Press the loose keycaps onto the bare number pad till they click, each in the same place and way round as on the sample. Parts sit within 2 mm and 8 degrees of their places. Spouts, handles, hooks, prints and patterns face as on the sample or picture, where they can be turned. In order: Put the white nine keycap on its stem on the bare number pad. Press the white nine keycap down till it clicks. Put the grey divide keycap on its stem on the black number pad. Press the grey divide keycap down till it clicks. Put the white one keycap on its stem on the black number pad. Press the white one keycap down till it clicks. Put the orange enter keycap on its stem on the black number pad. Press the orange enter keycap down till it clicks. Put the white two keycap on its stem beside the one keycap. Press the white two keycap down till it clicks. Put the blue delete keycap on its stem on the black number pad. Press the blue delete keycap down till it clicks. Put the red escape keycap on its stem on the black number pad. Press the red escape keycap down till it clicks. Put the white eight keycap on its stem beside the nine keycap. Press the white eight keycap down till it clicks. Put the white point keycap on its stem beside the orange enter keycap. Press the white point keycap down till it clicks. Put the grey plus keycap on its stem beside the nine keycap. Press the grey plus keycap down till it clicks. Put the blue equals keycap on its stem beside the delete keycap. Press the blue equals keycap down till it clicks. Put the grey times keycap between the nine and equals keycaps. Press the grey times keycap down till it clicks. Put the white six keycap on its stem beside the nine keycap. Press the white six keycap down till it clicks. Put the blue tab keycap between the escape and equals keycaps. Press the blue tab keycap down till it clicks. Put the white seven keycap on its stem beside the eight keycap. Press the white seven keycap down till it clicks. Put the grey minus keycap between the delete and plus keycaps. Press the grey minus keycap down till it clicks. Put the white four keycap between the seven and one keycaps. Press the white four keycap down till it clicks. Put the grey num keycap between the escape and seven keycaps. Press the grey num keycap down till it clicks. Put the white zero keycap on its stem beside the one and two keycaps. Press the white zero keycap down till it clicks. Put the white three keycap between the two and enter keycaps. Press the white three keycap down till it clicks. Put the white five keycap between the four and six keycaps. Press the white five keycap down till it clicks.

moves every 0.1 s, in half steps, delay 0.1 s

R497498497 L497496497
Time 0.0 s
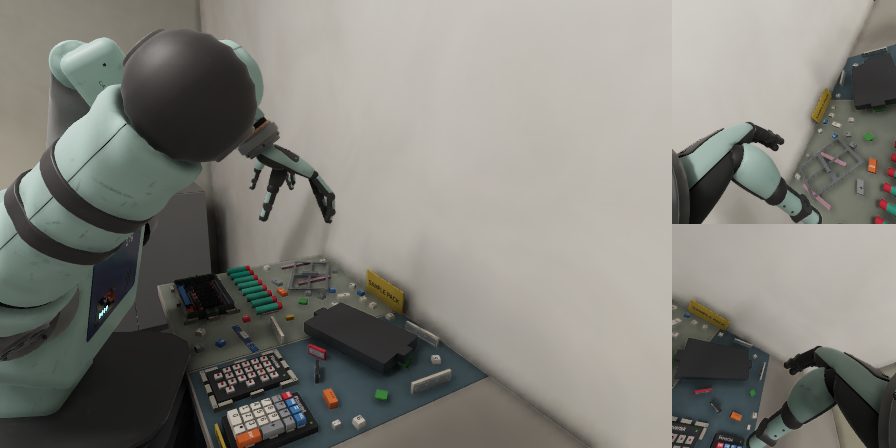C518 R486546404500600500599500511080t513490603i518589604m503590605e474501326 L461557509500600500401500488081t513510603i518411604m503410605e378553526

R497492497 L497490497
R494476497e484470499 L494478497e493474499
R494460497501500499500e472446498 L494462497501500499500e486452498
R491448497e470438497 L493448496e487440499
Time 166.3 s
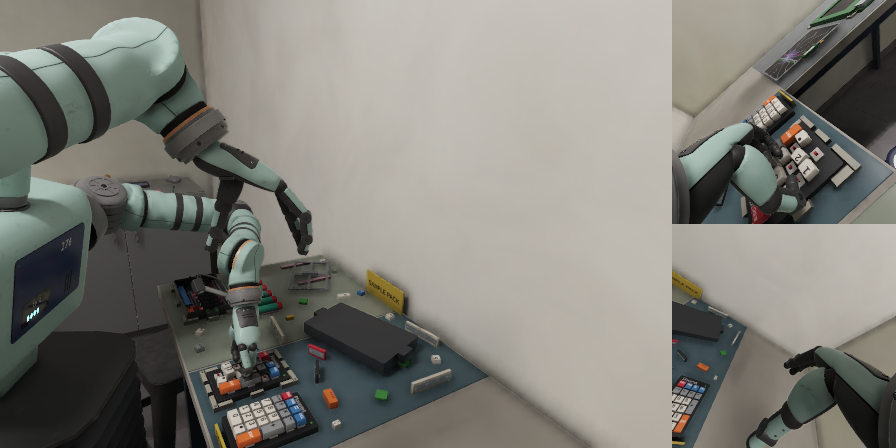C518 R480540356500600500600500508080t513490603i518589604m503590605e429518288 L460619405485599499453493588016t514481591i515441587m505463562e438576497

Li499498507
Li499497508
hold
L493520507t500497500i499498506
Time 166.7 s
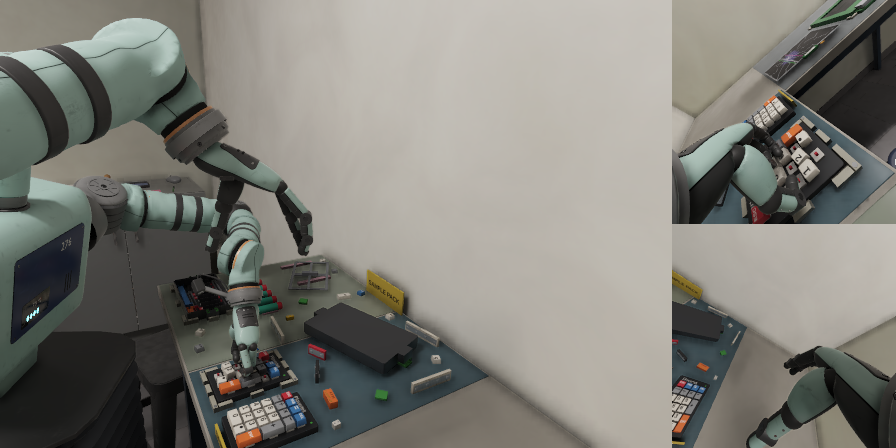C518 R480540356500600500600500508080t513490603i518589604m503590605e429518288 L460619405485599499452494588016t514481591i515442589m505463562e438576498

L493510507t500497499i499499503
L495494506t500491497i500505500m500500498
L495464506t501486494i502512496m500500497
L497434506t502483493i503515493
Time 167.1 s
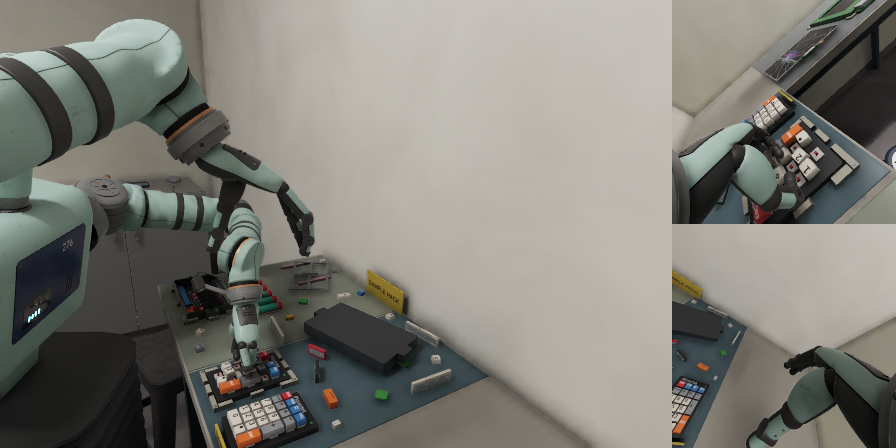C518 R481540356500600500600500508080t513490603i518589604m503590605e429519288 L460616406484599500453492588005t514473588i515446589m505463560e439573498

L508430515503500497500t500506502i499497502m500500502
L518444528i498491505m500500502
L534466549503500494500
L547484567504498490500m500500501
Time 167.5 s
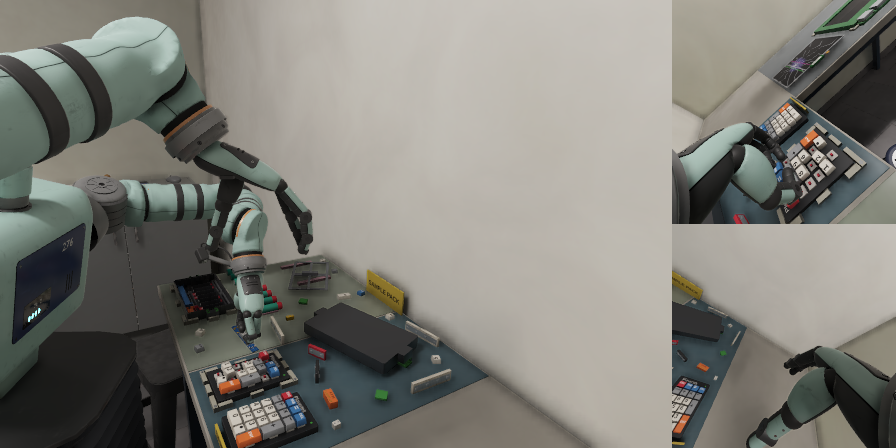C518 R480540356500600500600500508080t513490603i518589604m503590605e429518288 L464604412487599502452492588010t514477590i514444591m505464561e437564502

L553494578504498487500t500502501
L556496583504498487500
L558496585505498489500
L559498583507498487500
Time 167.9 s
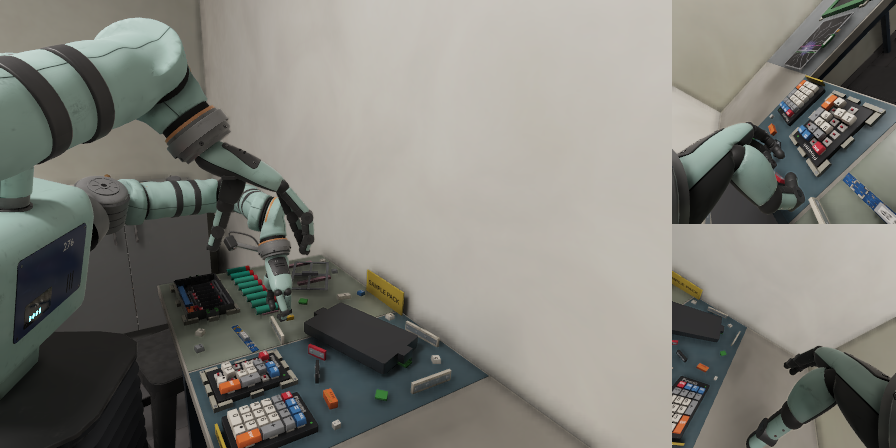C518 R480540356500600500600500508080t513490603i518589604m503590605e429518288 L476603428495600504451494587013t514478591i514443591m505464562e432563509

L558498582505498486500
L558498582505498486500
L559498583507498487500
L558498582505498489500
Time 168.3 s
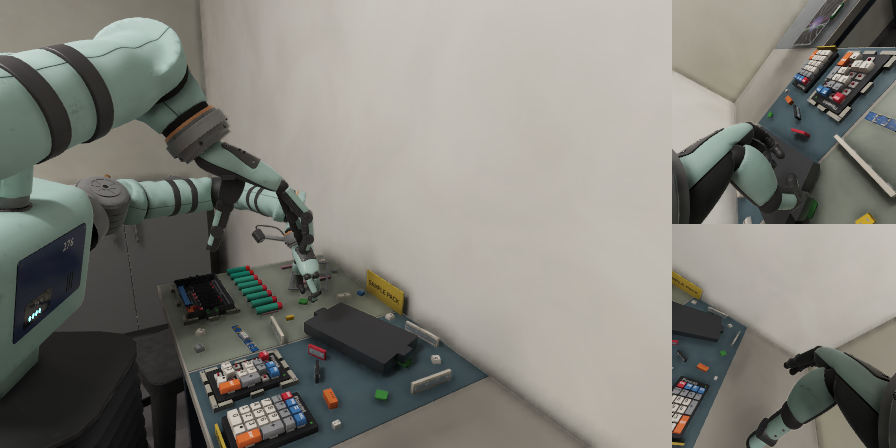C518 R480540356500600500600500508080t513490603i518589604m503590605e429518288 L492603449506599508449496586013t514478591i514443591m505464562e425563515

L558498582505498486500
L558498582505498486500
L558498582507498487500
L558500582507498487500
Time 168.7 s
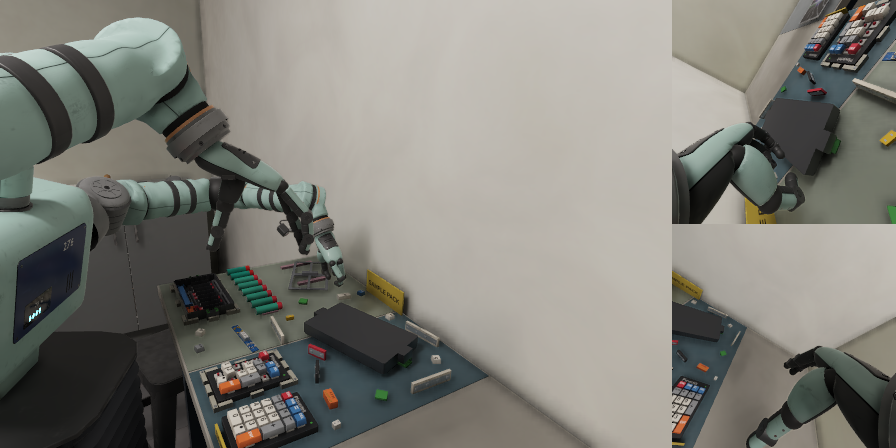C518 R480540356500600500600500508080t513490603i518589604m503590605e429518288 L505603468515598512448498585013t514478591i514443591m505464562e423565516

L556508580505498486500
L555520576505498486500
L547538564505498489500
L537552548505498491500
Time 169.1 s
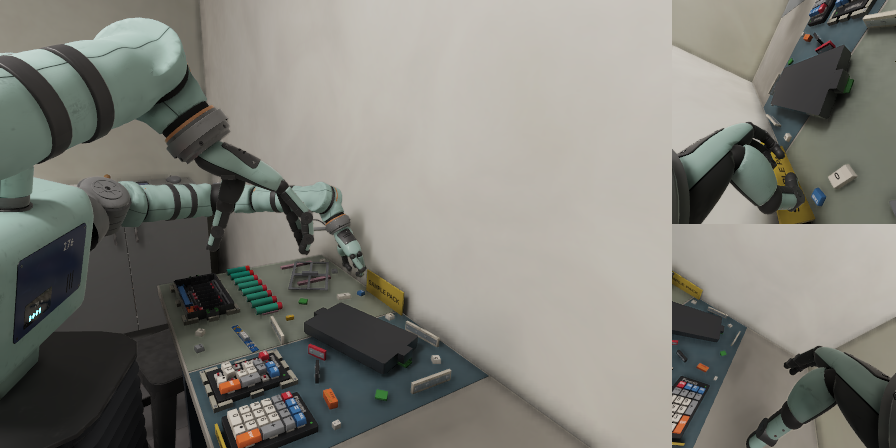C518 R480540356500600500600500508080t513490603i518589604m503590605e429518288 L517607483523596515447500585013t514478591i514443591m505464562e425568515

L521556528
L506554511
L501542501
L499530499
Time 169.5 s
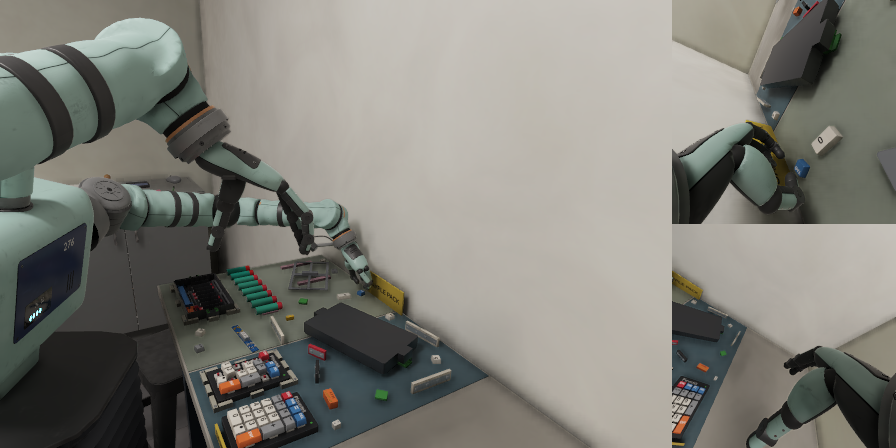C518 R480540356500600500600500508080t513490603i518589604m503590605e429518288 L521621489525595517446500584013t514478591i514443591m505464562e427576511

L497516497
L497504497
L499500499
hold
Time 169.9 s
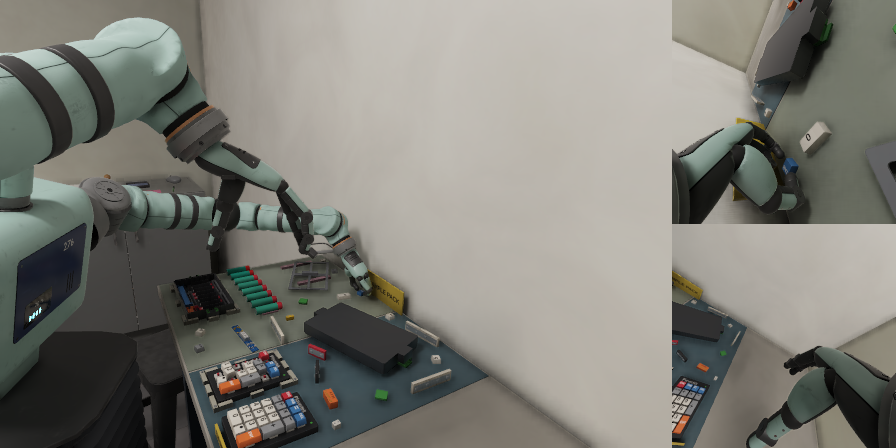C518 R480540356500600500600500508080t513490603i518589604m503590605e429518288 L521623489526595517446500584013t514478591i514443591m505464562e427577510

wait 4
L497496497
hold
hold
hold
L497496500500496500500t500495500i500505500
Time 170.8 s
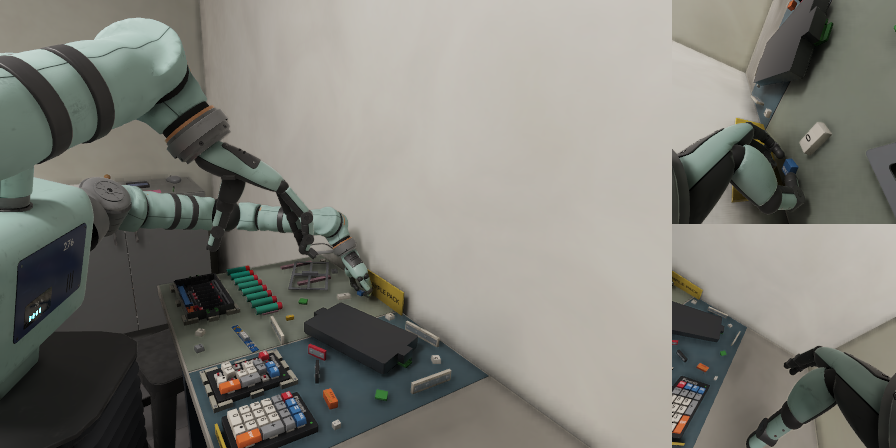C518 R480540356500600500600500508080t513490603i518589604m503590605e429518288 L521623489526595517446500584013t514478591i514443591m505464562e427577510

L497498500500494500500
hold
L497496500i500505500
Lt500499500i500505500
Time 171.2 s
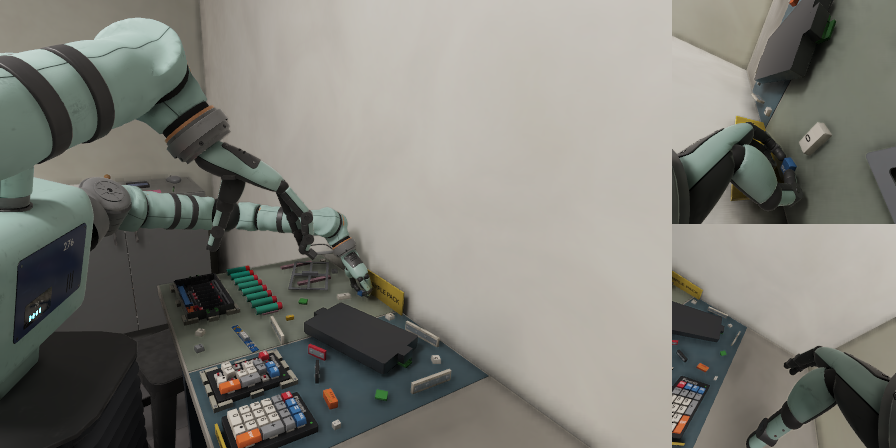C518 R480540356500600500600500508080t513490603i518589604m503590605e429518288 L521623489525595517444500583006t514474591i515447592m505464562e427577511

Li500503500
Lt500500499i500501499
Lt501498498i501502498m500500497
hold
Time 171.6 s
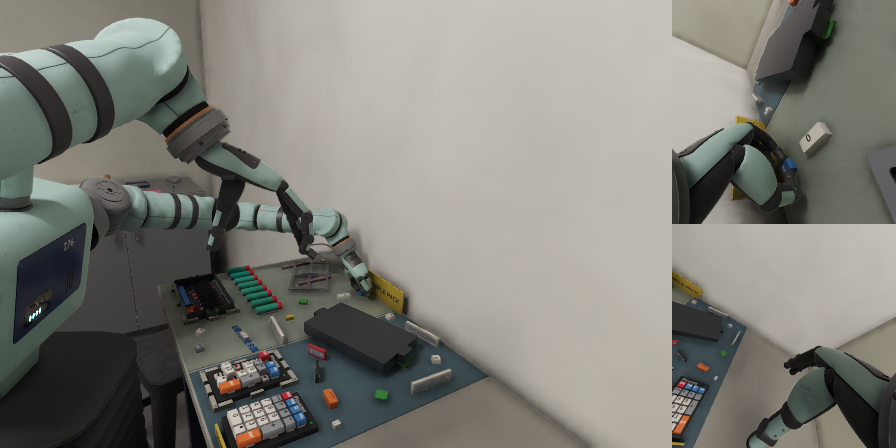C518 R480540356500600500600500508080t513490603i518589604m503590605e429518288 L521623489525595517444500583005t514475591i515449592m506464562e427577511

Lt501496498i501504498
Li500504499m500500497
L497494500
L497484500m500500497
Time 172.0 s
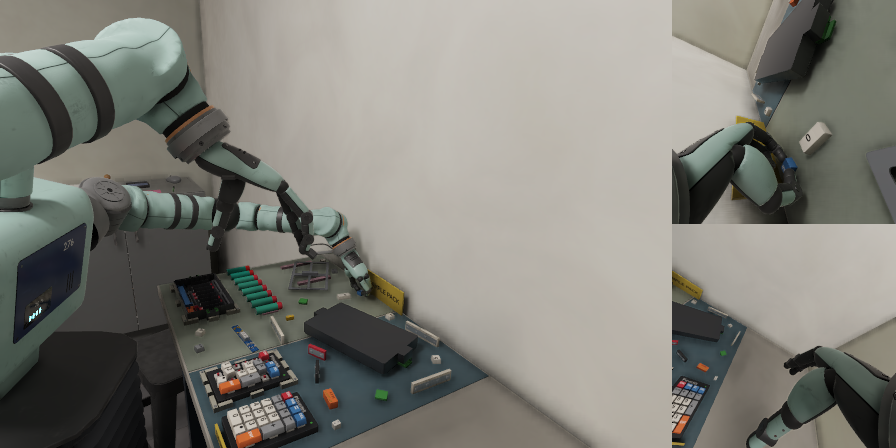C518 R480540356500600500600500508080t513490603i518589604m503590605e429518288 L521623489525595517444500583005t515474590i515450591m506464559e427577511

L497468497m500500497
L494446495
L491426489
L482428475
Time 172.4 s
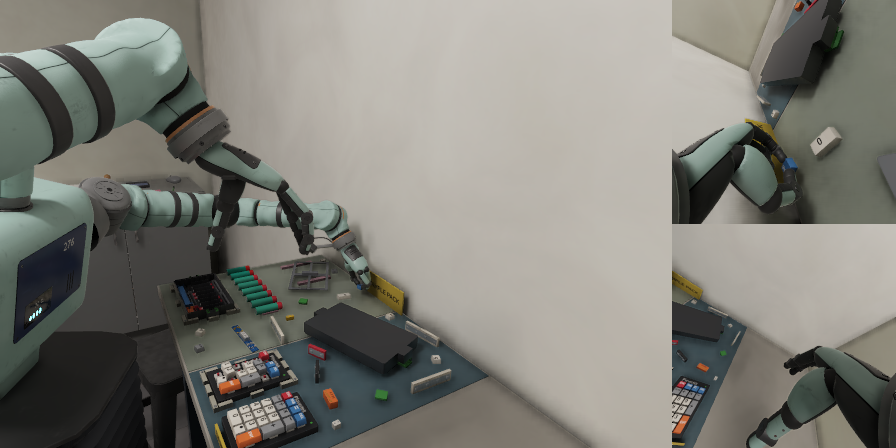C518 R480540356500600500600500508080t513490603i518589604m503590605e429518288 L521615488525595517444500583005t515474590i515450592m506463555e426572513

L472440457500502500500
L460460437
L451476424500502500500
L448488415499504499500
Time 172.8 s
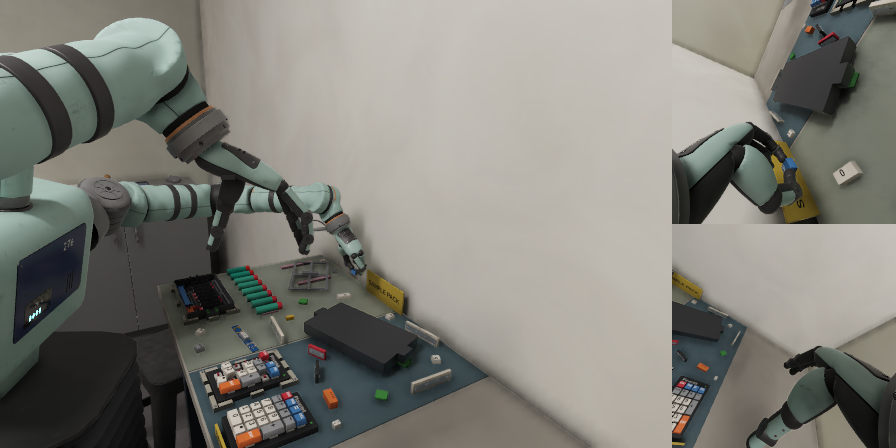C518 R480540356500600500600500508080t513490603i518589604m503590605e429518288 L515604480525595518444499583005t515474590i515450592m506463555e424568515

L445496412
L444498414499502501500
L445496412499504501500
L445498412
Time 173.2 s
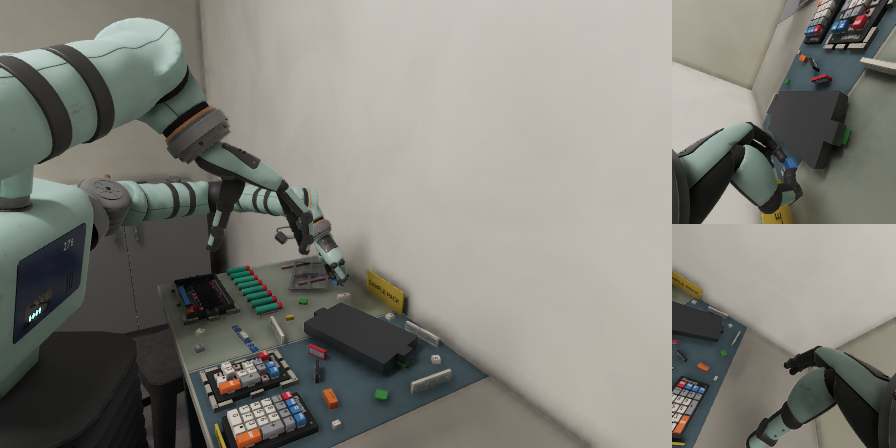C518 R480540356500600500600500508080t513490603i518589604m503590605e429518288 L502603458526595517446500584005t515474590i515450592m506463555e423566517

L445498412500504500500
L445498412
L445496415
L444498414499504501500
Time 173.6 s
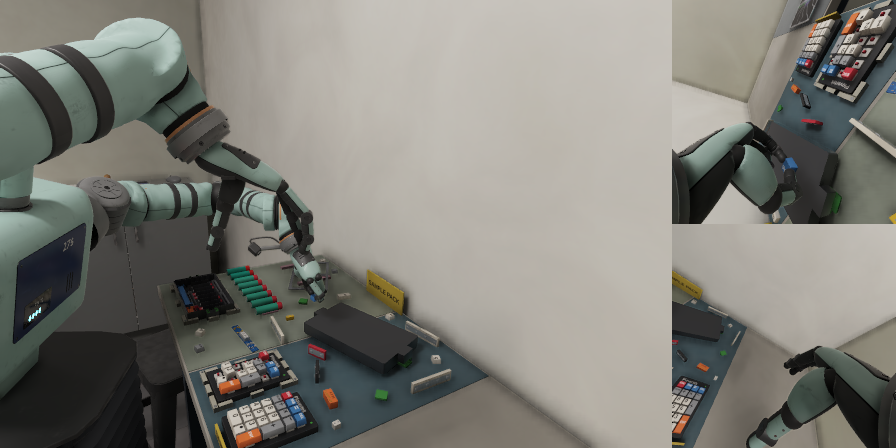C518 R480540356500600500600500508080t513490603i518589604m503590605e429518288 L492603441527595517448500585005t515474590i515450592m506463555e426567514

L447498414
L447498417499504501500
L448500421
L457510435
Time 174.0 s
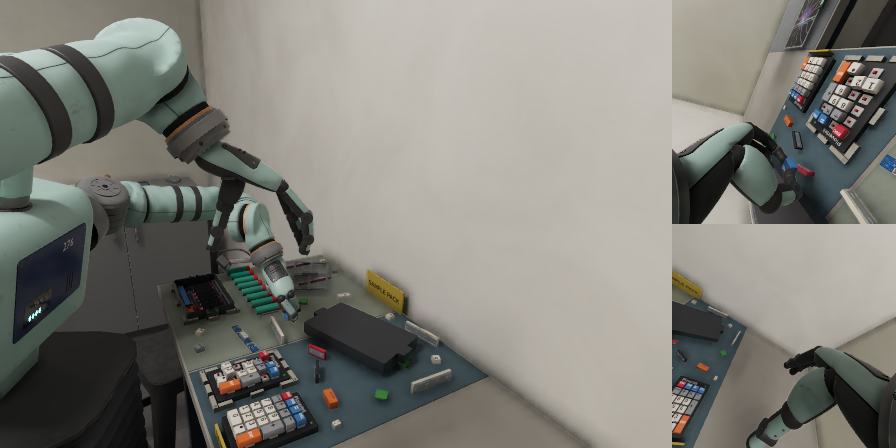C518 R480540356500600500600500508080t513490603i518589604m503590605e429518288 L480604422527595516450500586005t515474590i515450592m506463555e434569505

L467524450500502500500
L481534471
L490540490
L494536497
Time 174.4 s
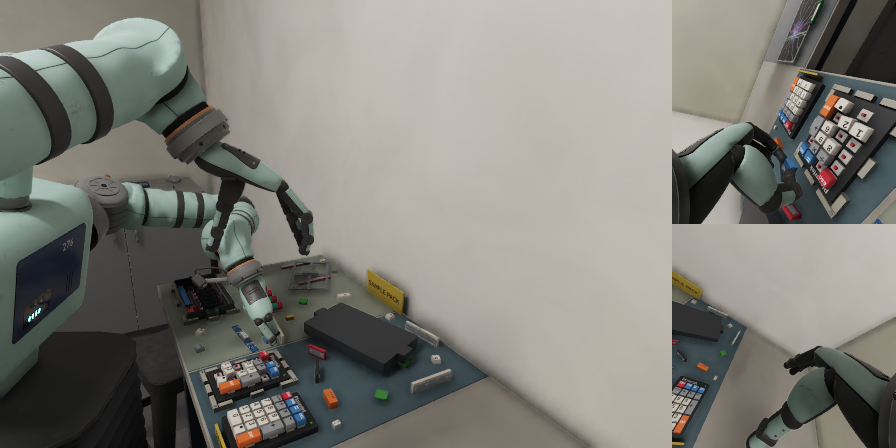C518 R480540356500600500600500508080t513490603i518589604m503590605e429518288 L473610411527595516451499587005t515474590i515450592m506463555e439575497

L497526500
L499514501
L499504501
L497500500
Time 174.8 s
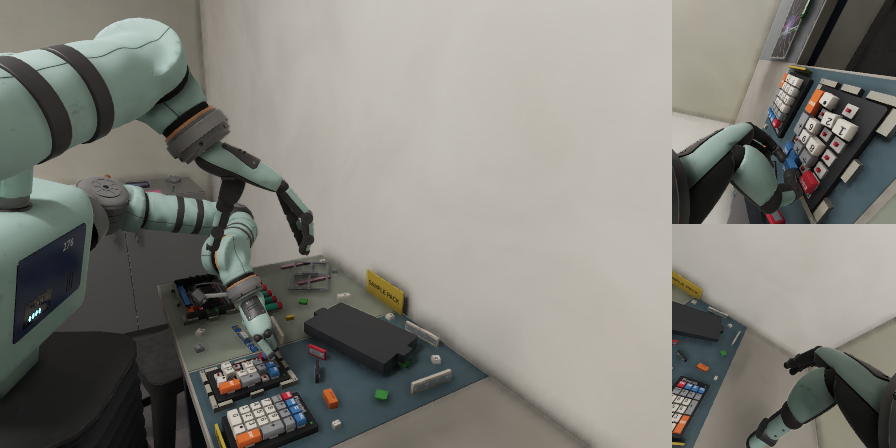C518 R480540356500600500600500508080t513490603i518589604m503590605e429518288 L473616411527595516451499587005t515474590i515450592m506463555e438578497

hold
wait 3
L499498501
L497498503
hold
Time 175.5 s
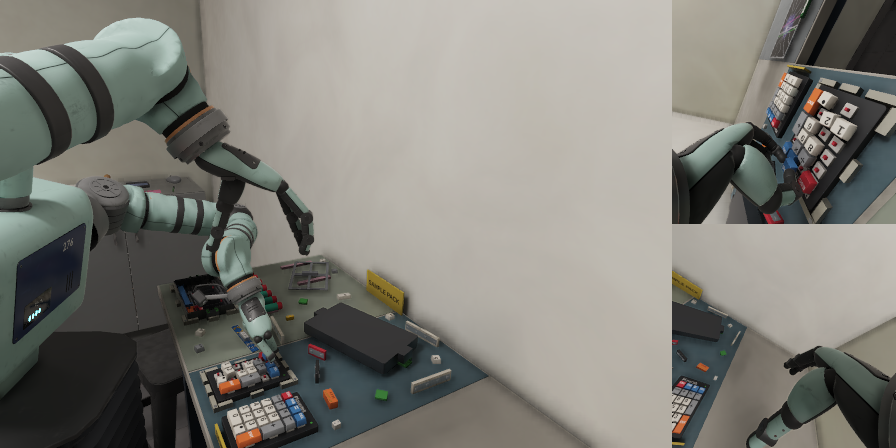C518 R480540356500600500600500508080t513490603i518589604m503590605e429518288 L472616411527595516451499587005t515474590i515450592m506463555e438578497

hold
hold
L497500500499506499500
L497502500499510499500
L497502500500506500500
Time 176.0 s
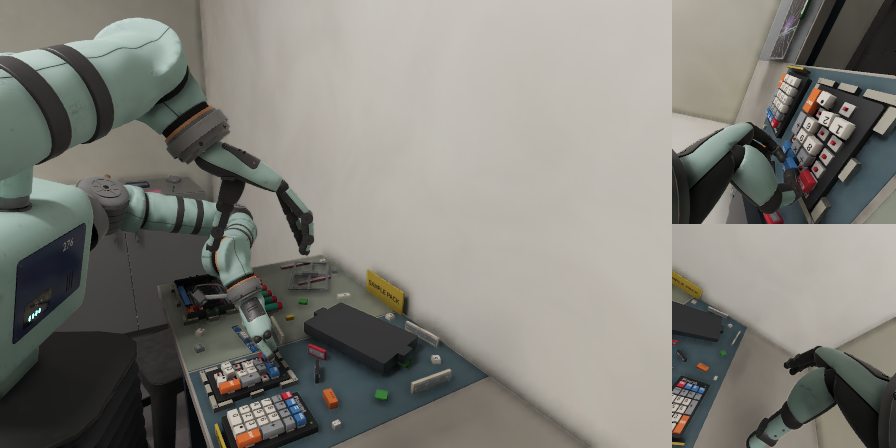C518 R480540356500600500600500508080t513490603i518589604m503590605e429518288 L472616411528595514453500589005t515474590i515450592m506463555e437579498

L497504500
L497504500
hold
hold
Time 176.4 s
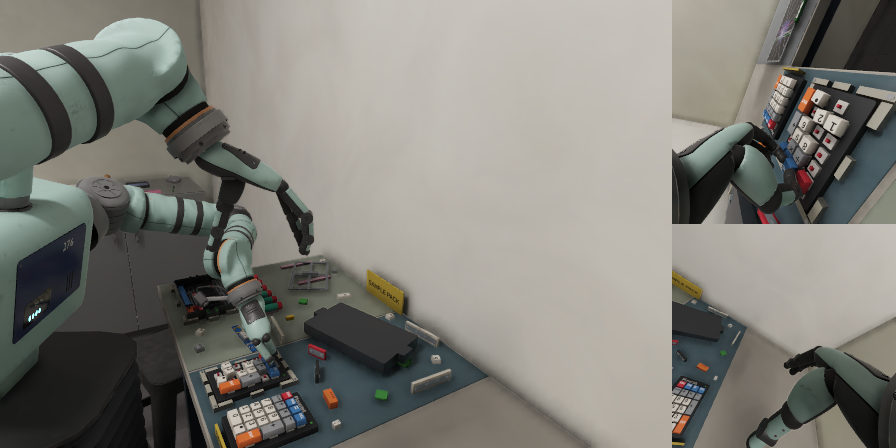C518 R480540356500600500600500508080t513490603i518589604m503590605e429518288 L472618411528595514455500589005t515474590i515450592m506463555e437579498

hold
L499498501499500501500t500498500i501502499
L499498501499500504500t500501500i500501500
Li500499500
Lt500502500i500498500
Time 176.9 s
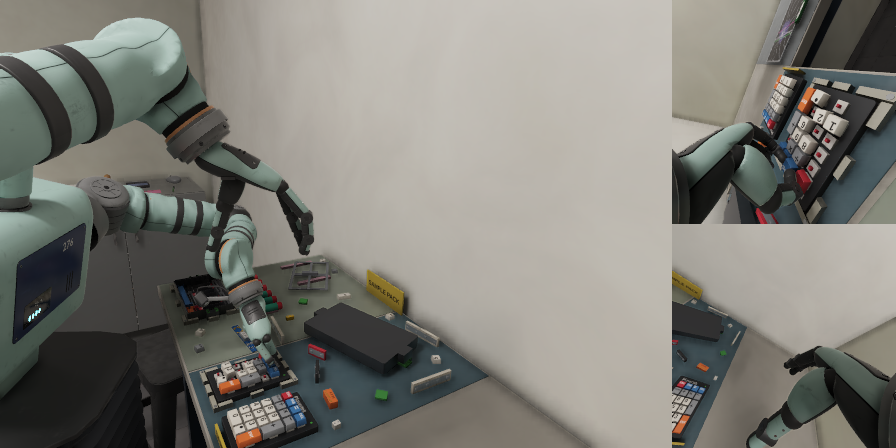C518 R480540356500600500600500508080t513490603i518589604m503590605e429518288 L472618411526596514455500589006t515475591i515450592m506463555e437579498

L497492500t500502500i500497500
L497488500499500501500t500503500i500496500
L496490504497500509500t499506501i498492500m500500503
L496494510495500517500t499504500i499493500m500500505
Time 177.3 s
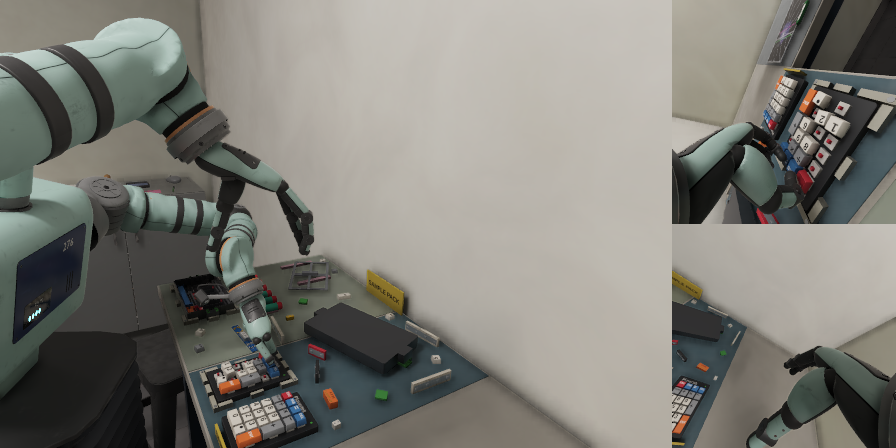C518 R480540356500600500600500508080t513490603i518589604m503590605e429518288 L472617411524596513455499589010t515478590i515446592m506463555e437578499

L495496514490500529500m500500505
L492496517487500537500m500500504
L493496519487498540500m500500503
L495496517488498536500
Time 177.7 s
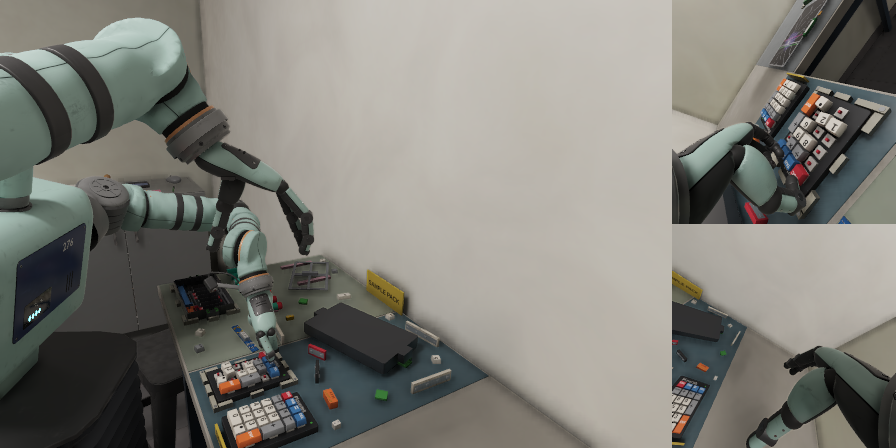C518 R480540356500600500600500508080t513490603i518589604m503590605e429518288 L470617414501600505455496589017t514481590i514440592m506464561e435575502

L495500511491500524500
L496504504496500513500
L496510502500500506500
L496516502
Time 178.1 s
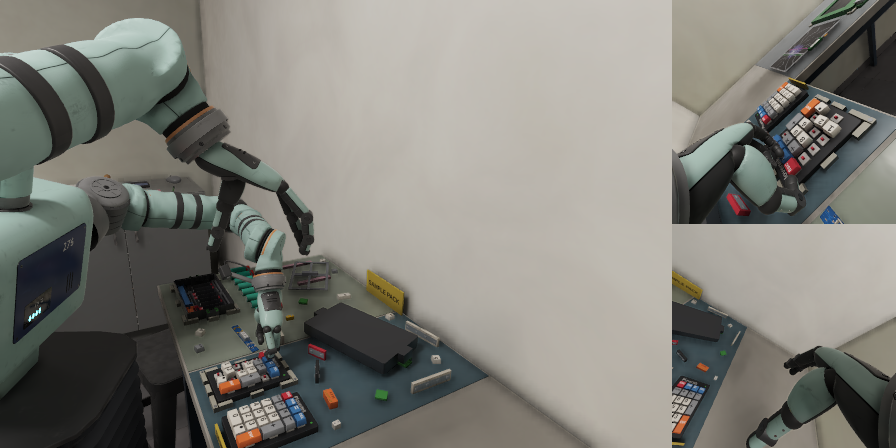C518 R480540356500600500600500508080t513490603i518589604m503590605e429518288 L469617416485599500456493589017t514481590i514440592m506464562e435575503

L497520503501500501500
L496524504
L495524506504500501500i499499503
L496524507
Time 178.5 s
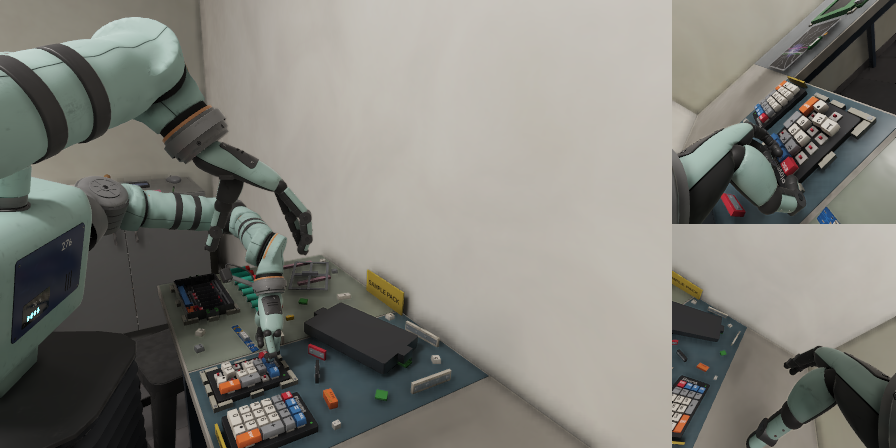C518 R480540356500600500600500508080t513490603i518589604m503590605e429518288 L469619415485599499456494589016t514481590i515441588m506464562e434576503

Li499499506
Li499498507
hold
Li498497508
L495522509t500504500i498492508
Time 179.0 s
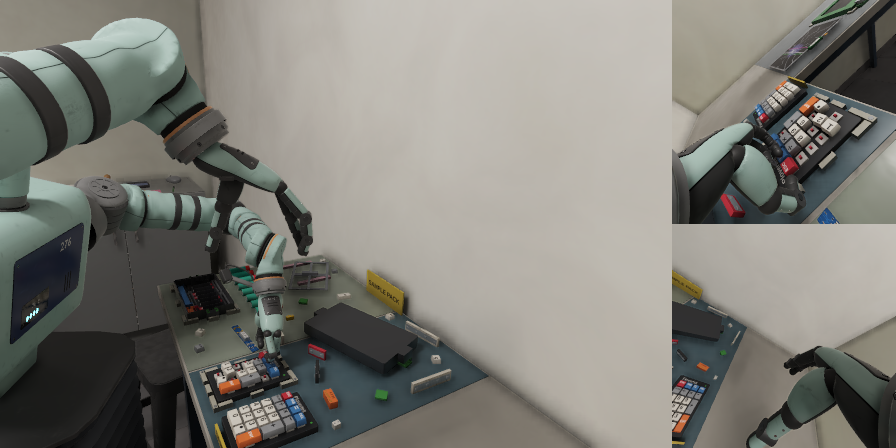C518 R480540356500600500600500508080t513490603i518589604m503590605e429518288 L469619415485599499456494589016t514481590i515442588m506464562e434577503

L495510509t499509500i497484507
L496496507t499513505i497474510
L497470506t499515511i498469512
L499446504t499516513i499472510
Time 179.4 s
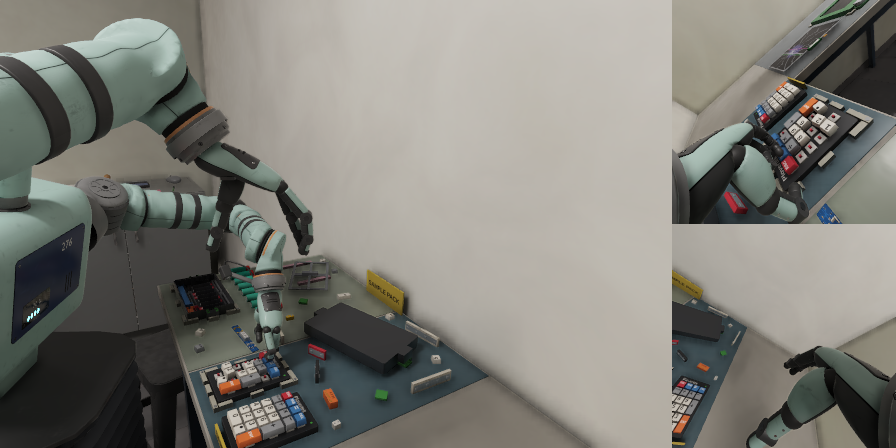C518 R480540357500600500600500508080t513490603i518589604m503590605e429519288 L469616416484599500456493589030t513491593i513433596m506464562e434575503

L499446516503496500500t499516508i502482501
L500454533501492499500t501510502i501498500
L502472562501486499500t500505499i500502501
L505488585501482499500t500502499
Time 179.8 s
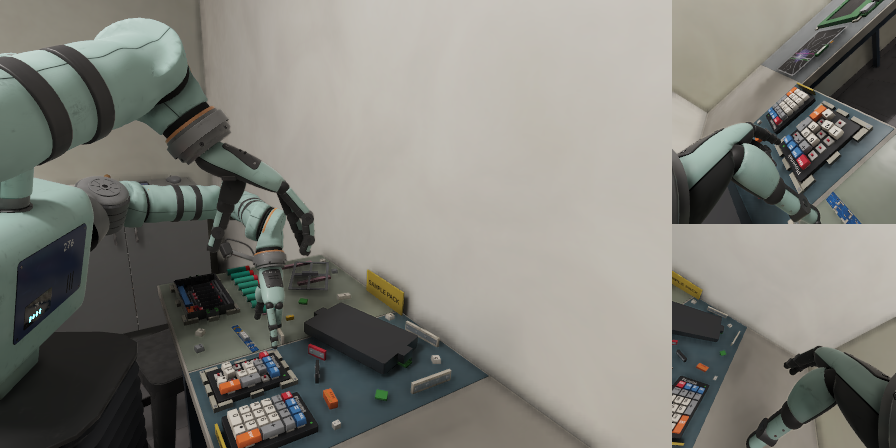C518 R480540356500600500600500508080t513490603i518589604m503590605e429518288 L470606424485599500450492586060t513509604i513409603m506464562e431566509

L508496599500478497500t500502500
L507496603501478496500t501502500
L507498603503478497500t500501500
L509498602503476497500
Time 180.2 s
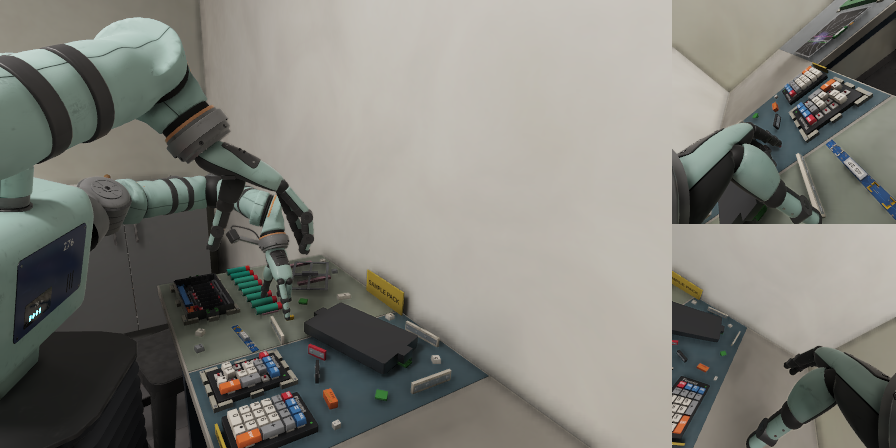C518 R480540356500600500600500508080t513490603i518589604m503590605e429518288 L472606447487599498436493577061t513511603i513411604m506464562e415562522

L510498603501476496500
L509498604501476496500
L507498603503476497500
L509498602503478497500
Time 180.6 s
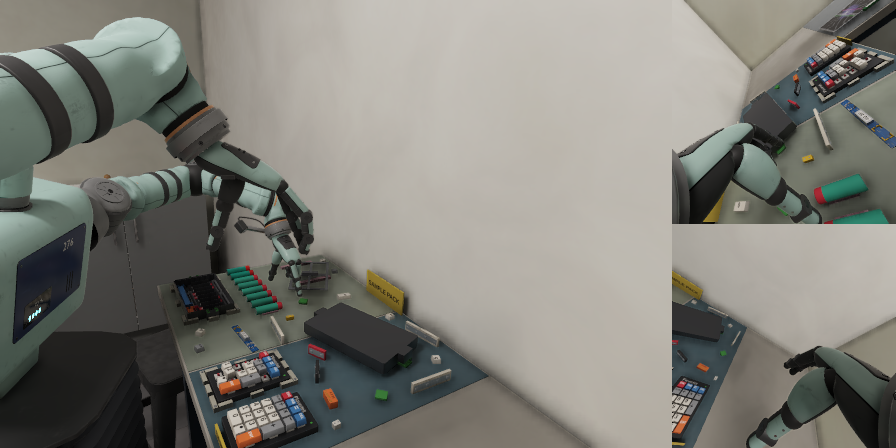C518 R480540356500600500600500508080t513490603i518589604m503590605e429518288 L474606467491600497424495565061t513511603i513411604m506464562e404557527

L509498602503478497500
L509496602503476497500
L507496603503476497500
L507498603504476496500
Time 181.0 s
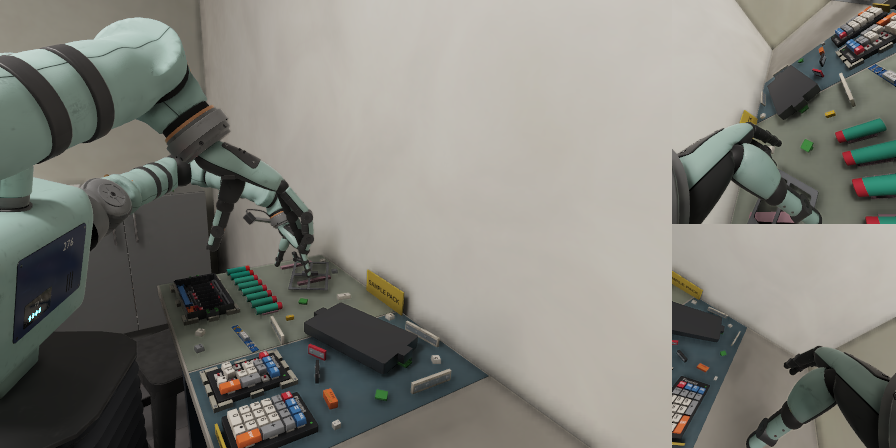C518 R480540356500600500600500508080t513490603i518589604m503590605e429518288 L477606493493600497412496548061t513511603i513411604m506464562e391550530

L509498602504476496500
L507496600504476498500
L507496600504476498500
L509498602503478497500
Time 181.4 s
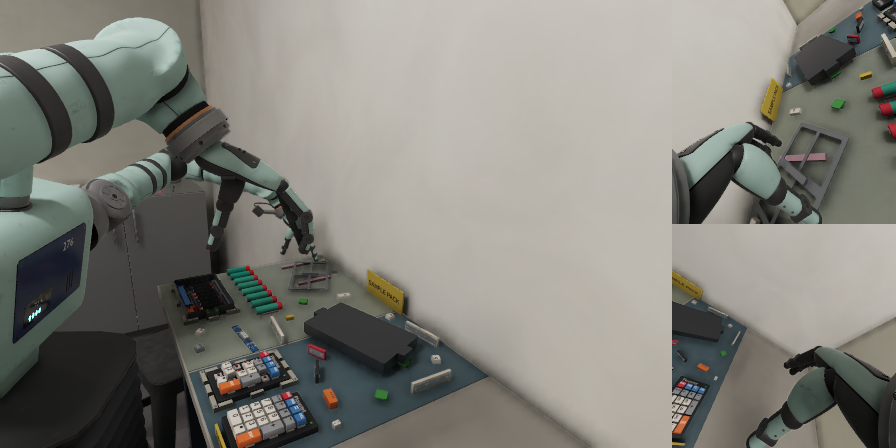C518 R480540357500600500600500508080t513490603i518589604m503590605e429518288 L479606517496600498405497531061t513511603i513411604m506464562e387547531

L507498600504478496500
L507500595506478497500
L507510580504480498500
L506522561503484500500
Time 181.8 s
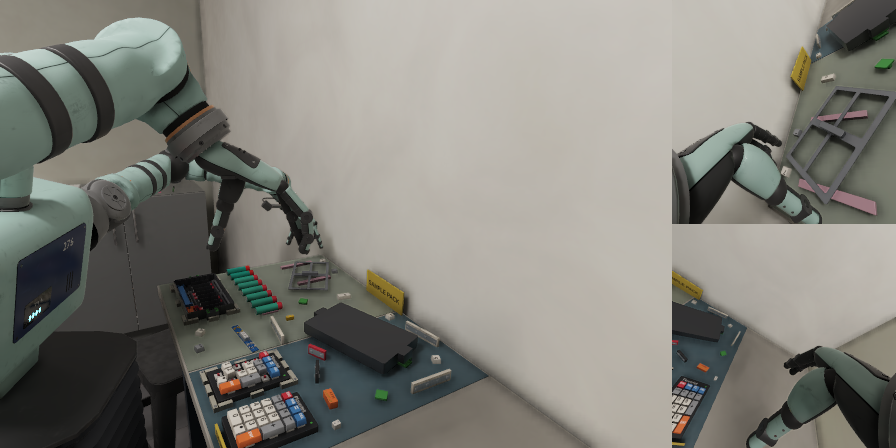C518 R480540357500600500600500508080t513490603i518589604m503590605e429518288 L481607538498600499401498515061t513511603i513411604m506464562e388550531

L504532537503490500500
L500540514
L497538503
L499528499
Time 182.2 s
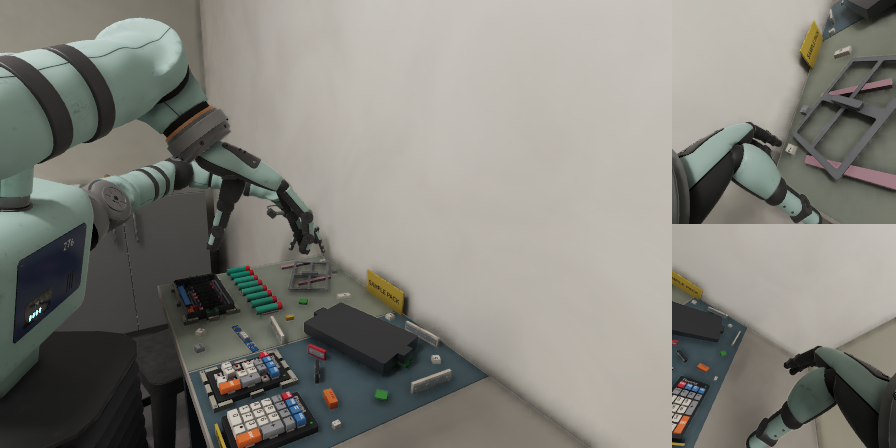C518 R480540357500600500600500508080t513490603i518589604m503590605e429518288 L482616544498600500401498511061t513511603i513411604m506464562e390555531

L498516496e507508498
L497506497e507498498
Le501502499
hold
